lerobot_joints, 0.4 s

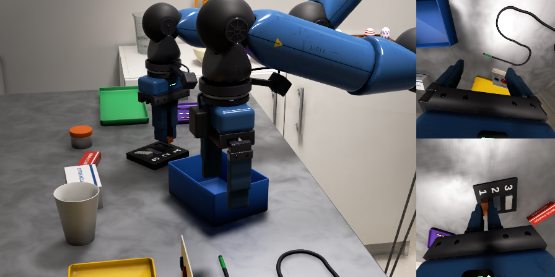R joints -3 38 64 0 -102 65, 650 -186 44, 0 0 -100, 89 46 0, 14. L joints 1 46 64 0 -110 -1, 679 228 127, 0 0 -100, 0 100 0, 94. Torso joints 737. Camera 970 1002 528, -30 -88 -37, -95 33 0
{"right_j1.pos": -3.0, "right_j2.pos": 38.1, "right_j3.pos": 63.9, "right_j4.pos": 0.0, "right_j5.pos": -102.2, "right_j6.pos": 65.5, "right_grip.pos": 15, "left_j1.pos": 1.2, "left_j2.pos": 46.3, "left_j3.pos": 63.9, "left_j4.pos": 0.0, "left_j5.pos": -110.2, "left_j6.pos": -1.3, "left_grip.pos": 100, "t1.pos": 736.5}

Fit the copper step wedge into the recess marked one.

{"right_j1.pos": -3.1, "right_j2.pos": 37.8, "right_j3.pos": 63.2, "right_j4.pos": 0.0, "right_j5.pos": -101.1, "right_j6.pos": 65.3, "right_grip.pos": 0, "left_j1.pos": 1.2, "left_j2.pos": 46.3, "left_j3.pos": 63.8, "left_j4.pos": 0.0, "left_j5.pos": -110.1, "left_j6.pos": -1.3, "left_grip.pos": 100, "t1.pos": 736.5}
